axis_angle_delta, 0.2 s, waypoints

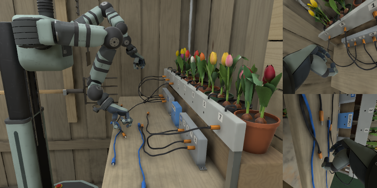R 396 -182 834, 20 -54 -81, 94 34 1, 13, tips 14 22 90, 14 57 91, 6 37 63, -8 34 56. L 484 262 1031, 0 0 -100, -77 -64 0, 12, tips 14 -22 90, 14 -57 91, 6 -37 63, -8 -34 55. Base. Camera 429 -961 1198, 5 96 -26, 100 -6 -1

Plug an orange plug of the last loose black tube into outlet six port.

right position: 0.2 -0.5 -2.0; rotation: -0.44 0.10 -0.89 1.1; gripper: 1.3; thumb: 0.0 -0.1 0.1; index: 0.0 0.0 0.0; middle: 0.0 0.0 0.0; ring: 0.0 0.0 0.0
left position: 0.0 0.0 0.0; gripper: 1.2; thumb: 0.0 0.0 0.0; index: 0.0 -0.1 0.0; middle: 0.0 0.0 0.0; ring: 0.0 0.0 0.0
base: 0.0 0.0 0.0
